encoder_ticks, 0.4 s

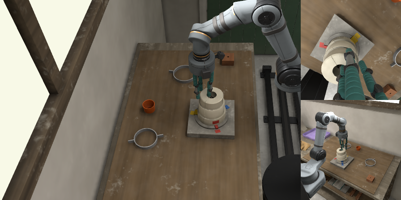R joints -11 14 18 108 -16 64 -98, 542 17 187, -1 1 -100, 98 -22 -1, 38. Torso joints 798. Base. Camera 493 1037 1290, 18 -65 -74, -98 -13 -12
1925,2205,2248,3276,1861,2779,927,38,798,0,0,2048

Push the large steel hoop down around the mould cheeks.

1927,2204,2245,3275,1863,2783,923,51,798,0,0,2048
